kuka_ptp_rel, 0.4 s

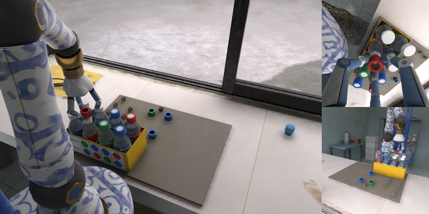R joints -9 3 41 124 -2 54 34, 278 249 208, -1 0 -100, 96 28 -1, 31, tips 0 -23 146, 19 12 146, -22 12 146. Torso joints 589. Base. Camera -18 -388 748, 56 54 -63, 67 -74 -3

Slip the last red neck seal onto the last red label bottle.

PTP_REL {A1 -0.80, A2 2.56, A3 -0.17, A4 1.86, A5 -2.29, A6 -3.75, A7 2.16}
GRIP(16.3)
